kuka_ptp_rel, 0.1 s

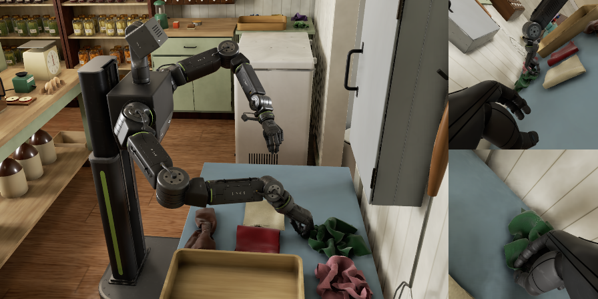R joints 62 53 -70 78 58 -47 26, 638 -341 775, 3 0 -100, 100 5 3, 0, tips 14 36 102, 19 49 104, 5 49 103, -8 34 50, -17 33 45. L joints 110 35 -129 104 -55 6 155, 533 19 877, 14 -28 -95, -42 85 -31, 25, tips 13 -21 104, 20 -58 105, 5 -58 105, -9 -34 55, -18 -33 50. Torso joints 618. Base. Camera 561 -1469 1675, -13 87 -47, 99 13 -3

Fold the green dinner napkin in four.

R: PTP_REL {A1 -0.10, A2 0.19, A3 -0.04, A4 0.33, A5 -0.45, A6 0.21, A7 0.40}
R: GRIP(0.0)
R: SET_thumb({thumb_x -0.2, thumb_y -1.5, thumb_z 1.2})
L: GRIP(25.4)
